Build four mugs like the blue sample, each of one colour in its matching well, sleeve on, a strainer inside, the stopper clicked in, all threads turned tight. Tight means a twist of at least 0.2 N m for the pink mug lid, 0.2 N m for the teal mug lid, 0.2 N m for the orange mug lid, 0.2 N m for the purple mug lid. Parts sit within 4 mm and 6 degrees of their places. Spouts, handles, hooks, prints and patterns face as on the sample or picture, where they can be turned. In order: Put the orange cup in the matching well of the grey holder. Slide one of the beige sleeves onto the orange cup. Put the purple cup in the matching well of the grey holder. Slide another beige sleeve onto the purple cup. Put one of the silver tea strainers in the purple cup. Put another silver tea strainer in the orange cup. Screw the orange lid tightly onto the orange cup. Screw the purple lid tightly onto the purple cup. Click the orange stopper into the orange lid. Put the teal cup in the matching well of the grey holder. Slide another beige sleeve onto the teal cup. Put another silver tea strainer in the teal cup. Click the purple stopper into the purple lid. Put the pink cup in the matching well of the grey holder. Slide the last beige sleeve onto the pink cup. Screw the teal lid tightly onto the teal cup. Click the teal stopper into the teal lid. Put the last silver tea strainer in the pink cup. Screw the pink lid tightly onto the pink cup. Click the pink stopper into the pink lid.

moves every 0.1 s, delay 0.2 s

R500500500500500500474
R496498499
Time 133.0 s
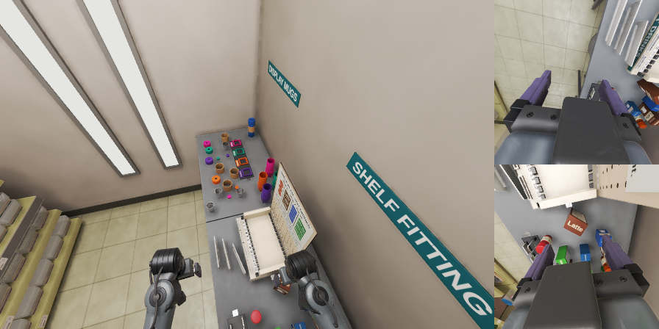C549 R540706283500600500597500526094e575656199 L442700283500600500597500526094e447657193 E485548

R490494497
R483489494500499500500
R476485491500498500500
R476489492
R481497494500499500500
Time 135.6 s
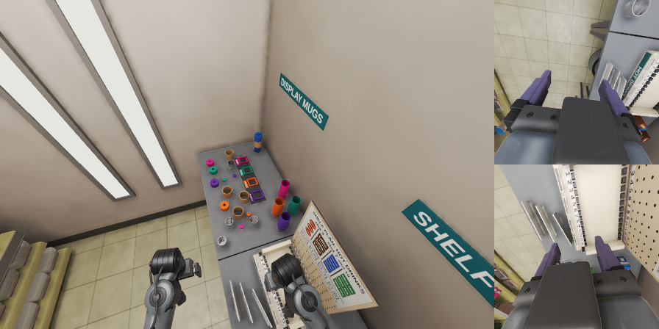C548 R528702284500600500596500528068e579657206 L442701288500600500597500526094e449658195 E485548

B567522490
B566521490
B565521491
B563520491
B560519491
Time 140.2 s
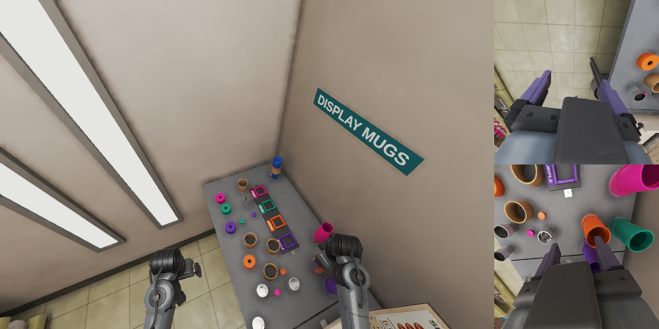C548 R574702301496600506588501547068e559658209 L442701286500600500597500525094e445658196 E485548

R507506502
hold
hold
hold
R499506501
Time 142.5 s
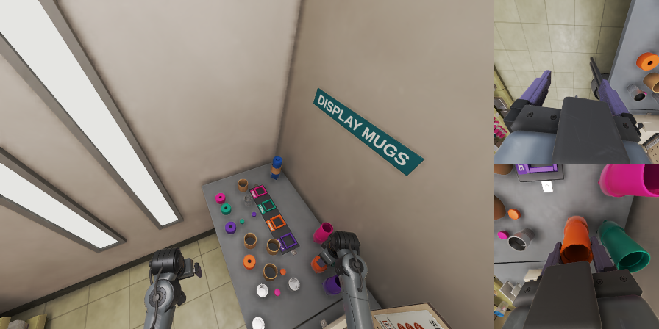C548 R583717304500600500586500551053e566658216 L442701286500600500597500525094e445658196 E485548

R488480517
R481479527
R474480535
R471484539
R469490541
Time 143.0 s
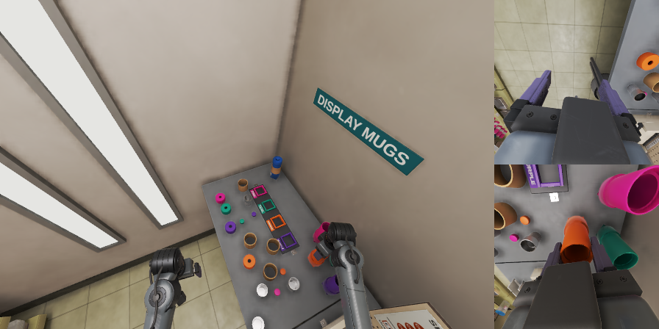C548 R578709311500600500586500551053e566658222 L442701286500600500597500525094e445658196 E485548

R468495542
R468498542500501500500
R469499542
R469499542
R469499541
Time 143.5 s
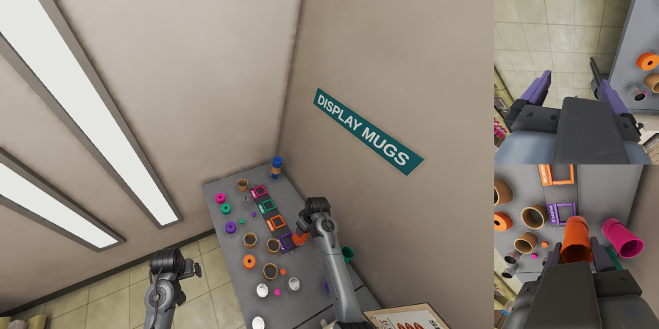C548 R561704334500600499586500551053e565654244 L442701286500600500597500525094e445658196 E485548

R470501538
R474503534
R482506524
R490508513
R496506504
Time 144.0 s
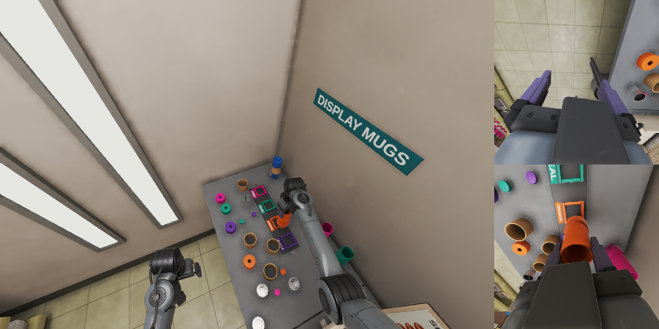C548 R545705355500600499586500550053e559642266 L442701286500600500597500525094e445658196 E485548

R498502501
hold
hold
R500507500
R500514500
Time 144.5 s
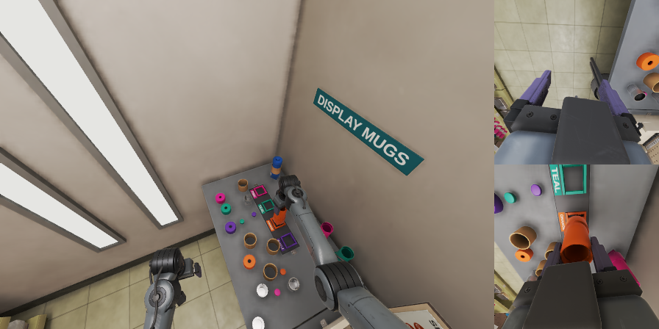C548 R542707359500600499586500550053e557639271 L442701286500600500597500525094e445658196 E485548

R500513500
R500508500
R500506501
R500506501
R500505500
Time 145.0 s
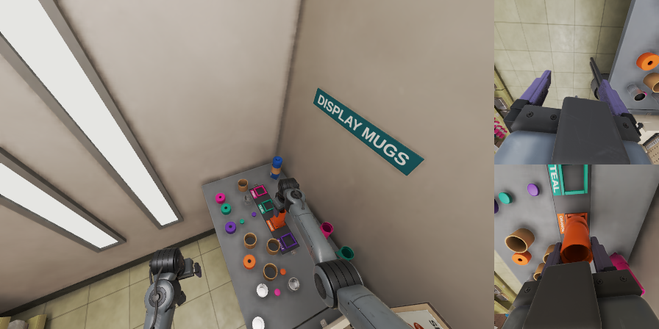C548 R542713359500600499586500550053e557638272 L442701286500600500597500525094e445658196 E485548

R500503500
R500502500
hold
R500502499501501500500
hold
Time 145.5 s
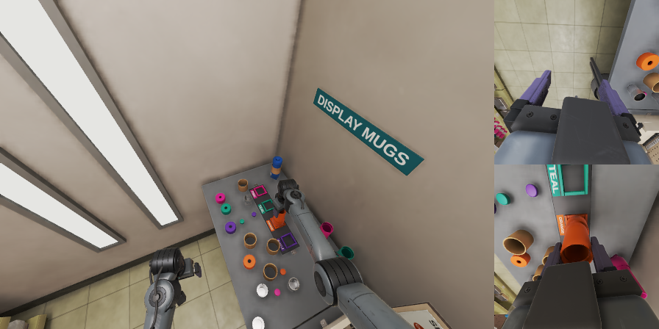C548 R542715359500600499586500550053e556637273 L442701286500600500597500525094e445658196 E485548

R500502499500500500500
hold
hold
R500502499500500500515
hold
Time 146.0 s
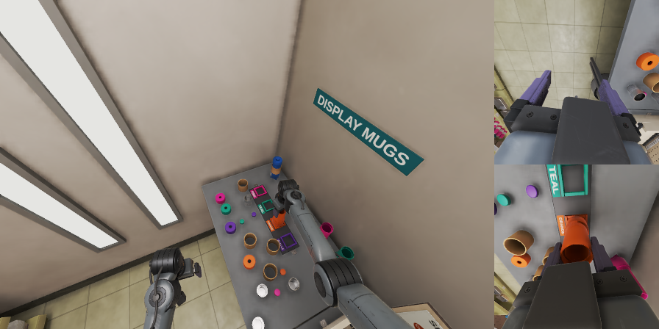C548 R542715359500600500587500550053e556637272 L442701286500600500597500525094e445658196 E485548

hold
hold
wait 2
R500499500
R500493499500498499500
R500485499500496499500
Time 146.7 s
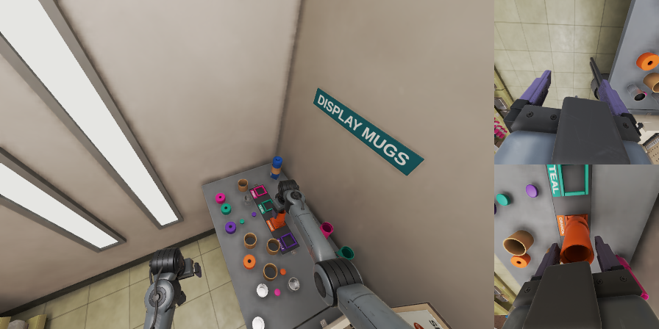C548 R542715359499600500587501550068e557637272 L442701286500600500597500525094e445658196 E485548

R500474499500494500500
R499468495500492500509
R496472485500491500500
R492480475500491500500
R489491464499490500500
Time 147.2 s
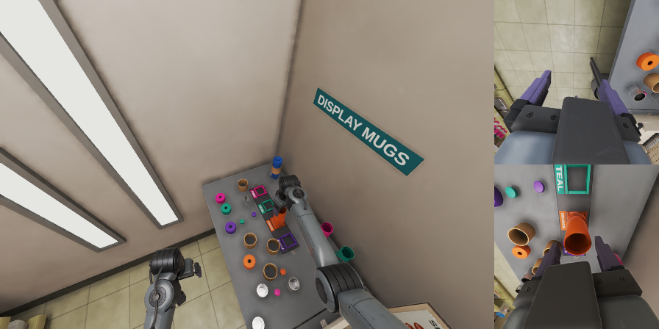C548 R541705358500600500582500558068e557640269 L442701286500600500597500525094e445658196 E485548

R487502459499489500500
R488516461500489500500
R490528466500489500500
R491536471499489500500
R492540475499489501500
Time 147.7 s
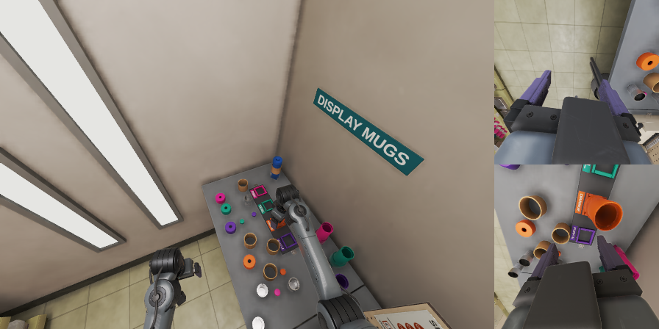C548 R536702340500600500569499572077e558651252 L442701286500600500597500525094e445658196 E485548

R493539479500490501500
R494535482500491500500
R497526488500493500500
R499517495500496500500
R500508499500498500500
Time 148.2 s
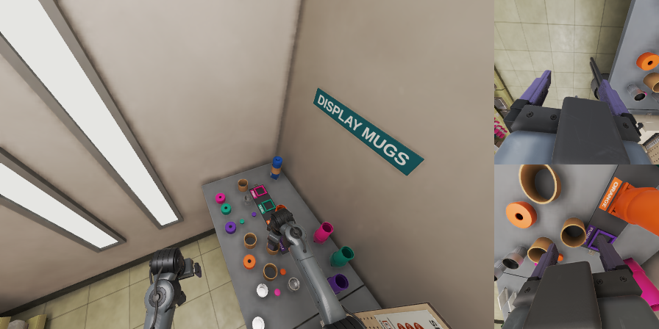C548 R532722326500600500553500585077e560655242 L442701286500600500597500525094e445658196 E485548

R500502500
hold
hold
R500505500
R500512501
R500520501
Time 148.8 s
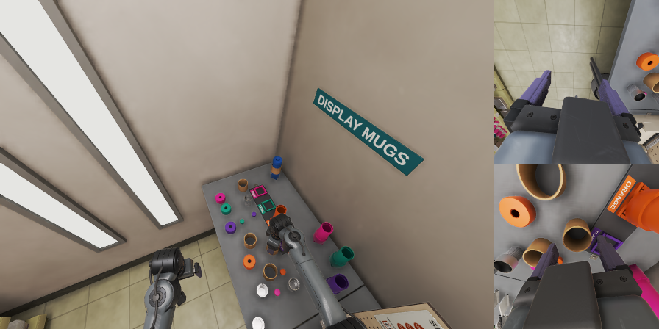C548 R531727325500600500550500587077e561655241 L442701286500600500597500525094e445658196 E485548

R500524501
R500521500
R500514500
R500507500
hold
